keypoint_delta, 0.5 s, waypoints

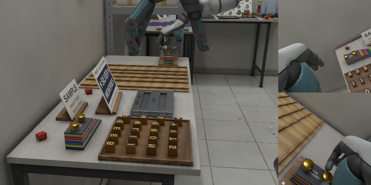R 155 350 1637, -1 100 0, -100 -1 5, 15, tips 23 32 133, 26 81 135, 9 54 82. L 62 124 644, 0 100 0, 100 0 5, 119, tips 22 14 152, 30 -130 154, 6 -130 154. Base. Camera 415, 0 34 94, 100 0 0

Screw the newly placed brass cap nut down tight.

R499499502495500505505500490t501502500i499501500m500500509 L500500501500500499500500499 B500500500
